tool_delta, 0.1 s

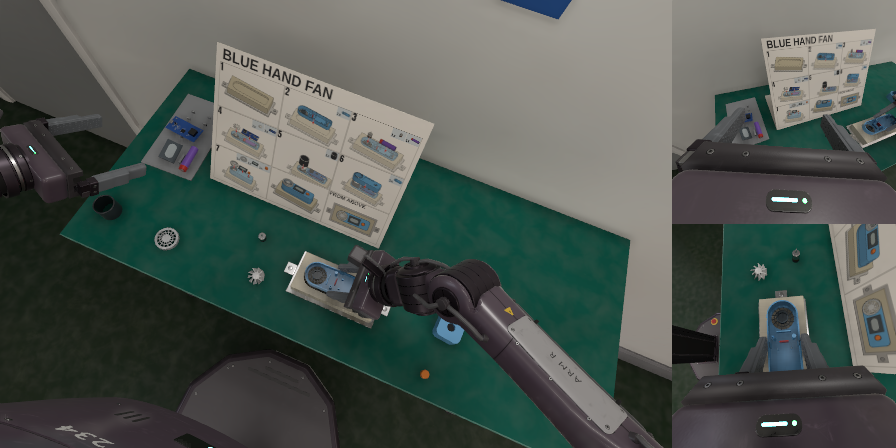R 52 712 172, -54 81 23, 39 -1 92, 47. L -315 509 334, 62 48 62, 70 2 -71, 110. Base. Camera 776, 6 92 38, 100 -6 0

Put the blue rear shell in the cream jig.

R496500505500499500497 L500500500
